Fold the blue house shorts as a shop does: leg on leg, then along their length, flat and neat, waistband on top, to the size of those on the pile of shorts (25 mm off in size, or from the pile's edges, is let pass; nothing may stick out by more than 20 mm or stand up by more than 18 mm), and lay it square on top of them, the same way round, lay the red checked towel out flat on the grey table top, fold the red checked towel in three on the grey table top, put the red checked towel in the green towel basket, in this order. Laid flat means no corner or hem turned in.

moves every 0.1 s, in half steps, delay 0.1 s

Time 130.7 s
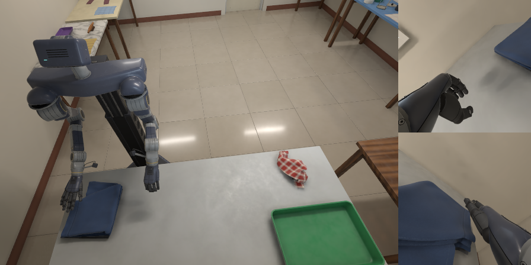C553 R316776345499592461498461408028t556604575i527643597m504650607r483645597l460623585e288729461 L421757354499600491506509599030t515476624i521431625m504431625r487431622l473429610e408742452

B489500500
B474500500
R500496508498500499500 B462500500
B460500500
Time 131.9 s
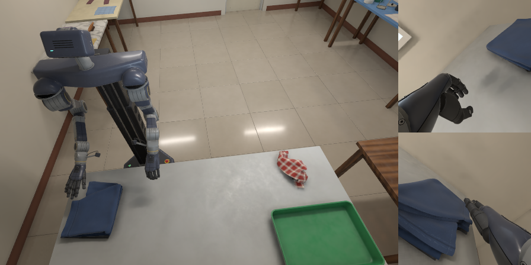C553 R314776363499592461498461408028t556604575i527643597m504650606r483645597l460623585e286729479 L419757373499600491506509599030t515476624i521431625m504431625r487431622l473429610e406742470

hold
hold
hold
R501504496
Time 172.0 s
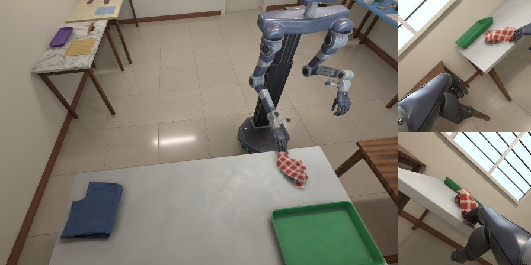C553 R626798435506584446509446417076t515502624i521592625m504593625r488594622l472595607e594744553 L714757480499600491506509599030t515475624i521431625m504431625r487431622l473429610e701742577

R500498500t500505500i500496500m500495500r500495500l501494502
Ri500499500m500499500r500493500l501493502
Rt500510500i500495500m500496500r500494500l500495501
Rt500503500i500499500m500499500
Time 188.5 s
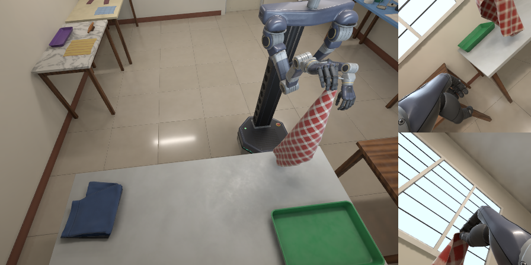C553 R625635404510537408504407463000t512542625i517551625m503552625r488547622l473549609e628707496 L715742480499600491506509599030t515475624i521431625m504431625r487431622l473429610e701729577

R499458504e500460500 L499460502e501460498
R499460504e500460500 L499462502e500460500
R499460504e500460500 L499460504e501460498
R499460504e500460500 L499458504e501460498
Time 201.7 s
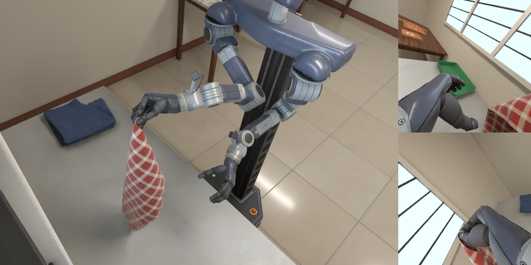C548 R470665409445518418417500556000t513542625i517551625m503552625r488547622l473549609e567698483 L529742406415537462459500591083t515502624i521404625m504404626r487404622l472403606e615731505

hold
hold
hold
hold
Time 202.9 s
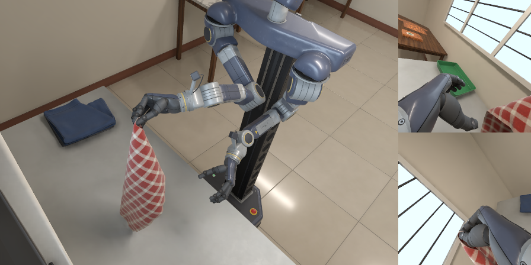C548 R470665409445518418417500556000t513542625i517551625m503552625r488547622l473549609e567698483 L529742406415537462459500591083t515502624i521404625m504404626r487404622l472403606e615731505

hold
hold
hold
hold
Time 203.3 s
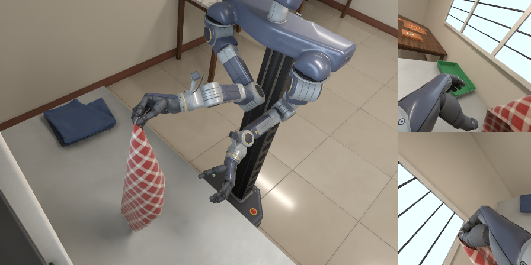C548 R470665409445518418417500556000t513542625i517551625m503552625r488547622l473549609e567698483 L529742406415537462459500591083t515502624i521404625m504404626r487404622l472403606e615731505

hold
hold
hold
hold
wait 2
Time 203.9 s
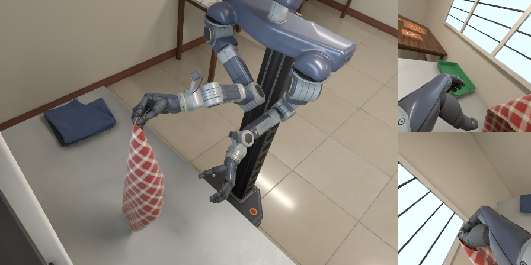C548 R470665409445518418417500556000t513542625i517551625m503552625r488547622l473549609e567698483 L529742406415537462459500591083t515502624i521404625m504404626r487404622l472403606e615731505

hold
hold
hold
hold
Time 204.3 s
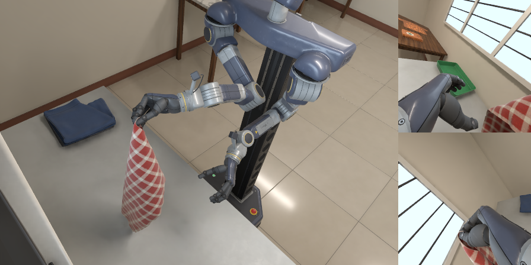C548 R470665409445518418417500556000t513542625i517551625m503552625r488547622l473549609e567698483 L529742406415537462459500591083t515502624i521404625m504404626r487404622l472403606e615731505

hold
hold
hold
hold
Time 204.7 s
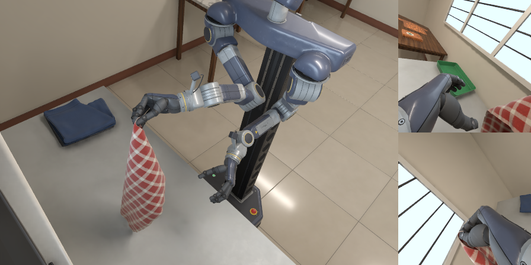C548 R470665409445518418417500556000t513542625i517551625m503552625r488547622l473549609e567698483 L529742406415537462459500591083t515502624i521404625m504404626r487404622l472403606e615731505

hold
R504494505500496500500 L501504502500504500500t500495500i500505500m500504500r500503500l500503501
R507490510500490500500e515492504 L504508502500508503500t500494500i500506500m500505500r500504500l500504502
R510488510498488501500e522486506 L504508502499508506500i500506500r500504500l500503501
R511488512497486500500e522486506 L505508504499508506500t500499500i500501500m500500499r500505500l500504502
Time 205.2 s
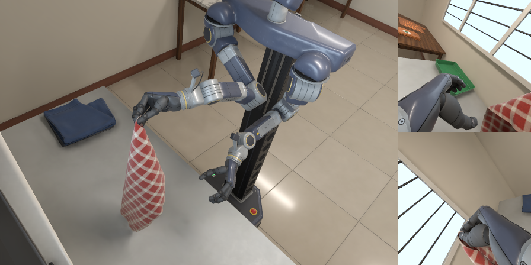C548 R472663409450517415414500551000t513542625i517551625m503552625r488547622l473549609e570696484 L529743405413536465463499593073t515497624i521410625m504409626r487407622l472406608e617731505

R511486512499484498500 L505512504501510504500t500493500i500504500m500502499
R510484513500484500500 L506514501500512503500t500498500i500502500m500503500
R511484514500484500500 L504514499498512504500t500494500i500504500m500502500
R511484514498482501500 L506514501499512506500t500501500i500499500m500502500
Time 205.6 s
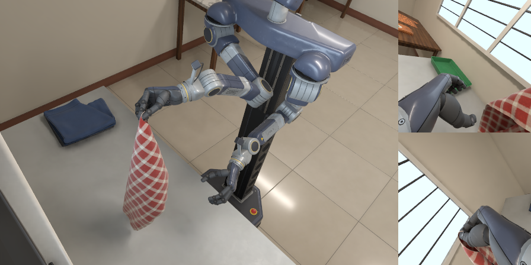C548 R474660411461517410408500540000t513542624i517551625m503552625r488547622l473549609e575693485 L530747406409533473471499596066t515493624i521412625m504411625r487411622l472409609e621732503

R514484515498480501500 L508514501500514507500i500499500m500501500
R514482515500480500500 L507514500498514507500i500499500
R514482515500480500500 L506516501498514507500
R514482515498480501500e500490497 L506516501500514507500t500501500
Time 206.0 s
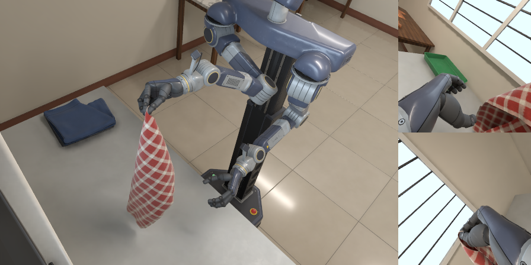C548 R478657414475517405403500525000t513542624i517551625m503552625r488547622l473549609e577690485 L532750406405527483482498598067t515494624i521412625m504412625r487411622l472410609e629733496

R514480515498480501500 L506518501500514507500
R514480515499478498500 L507518500499514506500
R515480516499478498500 L507518500499514506500
R515480516498478501500 L507516500498514507500
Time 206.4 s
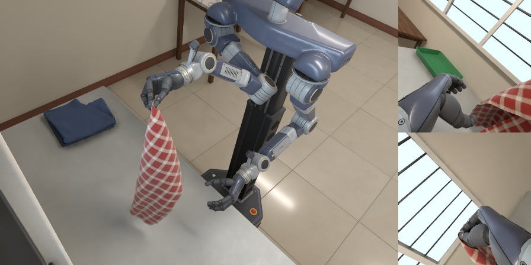C548 R482652416491516402400501510000t513542624i517551626m503552625r488547622l473549609e575689483 L533754405403523494493497600067t515494624i521412625m504412625r487411622l472410609e637733488

R514482515498478501500 L507516500498514507500
R512482516500478500500 L506518501500514507500
R512482516500478500500 L506516501500514507500
R512482513498480501500 L506516501499514506500
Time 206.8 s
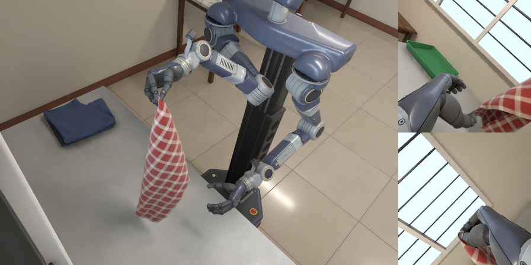C548 R485649418507515401400500493000t513542624i517551626m503552625r488547622l473549609e571687480 L534758405402517505505498600067t515494624i521412625m504412625r487411622l472410609e641733480

R512482513498480501500 L504516499499514506500
R512482513500480500500 L504514499498512507500
R511484512499482498500 L504512502499512506500
R510486513499484498500 L504512502499512506500
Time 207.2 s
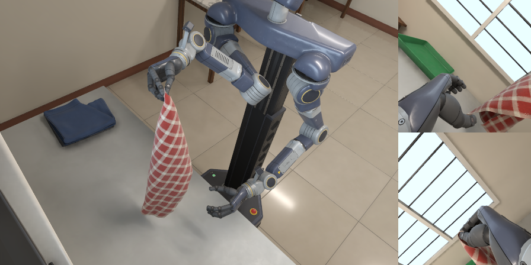C548 R488645420521515403402500479000t513542624i517551626m503552625r488547622l473549609e567683477 L535761405402513515515499599067t515494624i521412625m504412625r487411622l472410609e642733475

R510488513500484500500 L504512502498510504500
R508486511498486501500 L504510502500508503500
R507488510498488501500 L504508502501508504500
R507490510500490500500 L503508500500508503500
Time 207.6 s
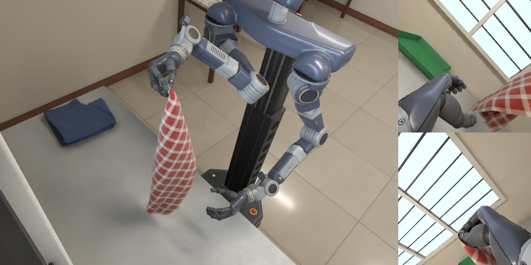C548 R491643422531514406405500468000t513542624i517551626m503552625r488547622l473549609e564680475 L536764405403509522522499598067t515494624i521412625m504412625r487411622l472410609e642734472

R503494508500494500500 L501504502498504501500
hold
hold
R501498504
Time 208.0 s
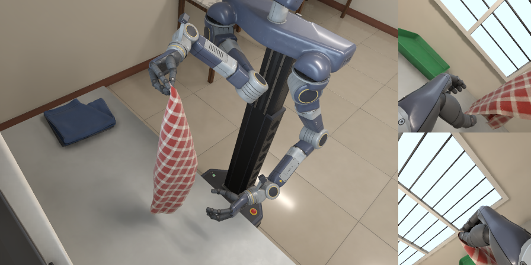C548 R491642422534514407406500466000t513542624i517551626m503552625r488547622l473549609e563679474 L536765405403509524524500597067t515494624i521412625m504412625r487411622l472410609e641734471

hold
hold
hold
hold
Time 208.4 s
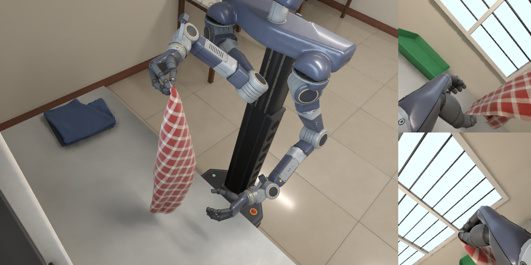C548 R491642422534514407406500466000t513542624i517551626m503552625r488547622l473549609e563679474 L536765405403509524524500597067t515494624i521412625m504412625r487411622l472410609e641734471

hold
hold
hold
hold
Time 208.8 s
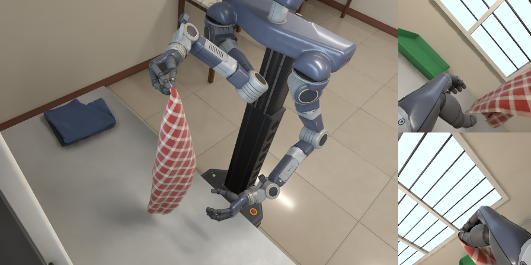C548 R491642422534514407406500466000t513542624i517551626m503552625r488547622l473549609e563679474 L536765405403509524524500597067t515494624i521412625m504412625r487411622l472410609e641734471

hold
hold
hold
hold
